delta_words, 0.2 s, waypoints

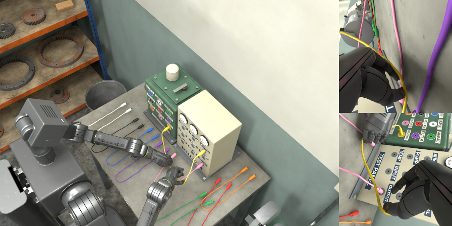R 42 1309 601, 72 67 16, -22 0 98, 9, tips 13 24 105, 13 55 105, 6 37 62, -8 34 55, -18 34 49. L -17 1456 770, 65 60 47, -58 -1 81, 6, tips 12 -27 104, 13 -55 105, 6 -37 60, -8 -34 54, -18 -33 49. Base. Camera 1464, -1 81 59, 100 1 0

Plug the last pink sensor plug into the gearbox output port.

R up 5 away 3 tipnear 1 ccw 3 tipleft 2 open 1t500499500i500500500m500500499r500500500l500500499 L right 0 open 1t500501500i500500499m500500500r500500500l500500500 B500500500
